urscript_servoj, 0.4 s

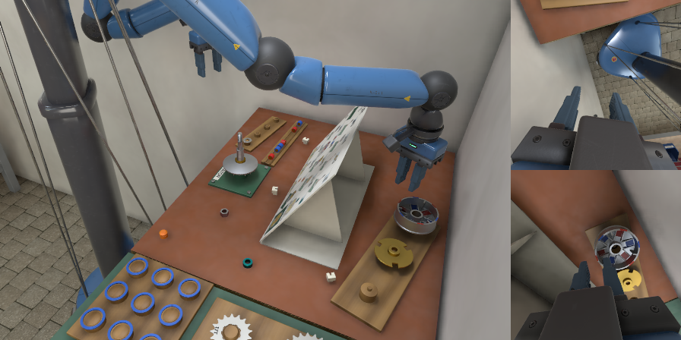R joints 16 40 50 0 -89 -45, 639 -369 127, 1 0 -100, 49 -87 0, 24. L joints -12 -28 141 0 -113 -48, 251 180 175, 2 0 -100, -86 -50 -1, 49. Torso joints 840. Base. Camera 170 -992 704, 15 77 -62, 98 -18 1
servoj([0.2708, 0.6929, 0.8748, 0.0063, -1.5595, -0.7822]) # right
rq_move(190) # right
servoj([-0.2086, -0.4809, 2.4628, -0.0014, -1.9666, -0.8363]) # left
rq_move(123) # left
set_torso([0.840])
set_base([0.000, 0.000, 0.0000])

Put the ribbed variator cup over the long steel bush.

servoj([0.2731, 0.7115, 0.7603, 0.0063, -1.4639, -0.7851]) # right
rq_move(201) # right
